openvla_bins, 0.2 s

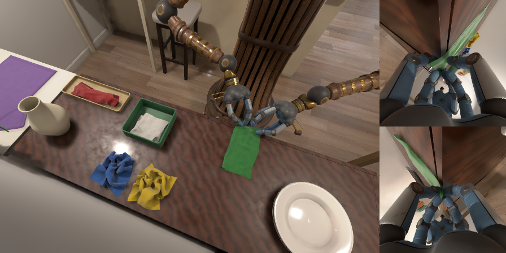R 253 -18 844, 28 96 8, 81 -28 51, 9, tips 0 -15 175, 14 0 175, -1 13 175, -12 -1 174. L 310 4 831, -84 48 25, 21 71 -67, 34, tips 0 27 179, 28 0 179, 0 -27 179, -27 0 179. Base. Camera 745, 2 -47 -88

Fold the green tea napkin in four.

128 128 128 128 128 128 0 128 128 128 128 128 128 128 128 128 128 128 128 130 128 129 128 128 128 34 128 126 128 126 128 128 128 130 128 130 128 128 128 128 128
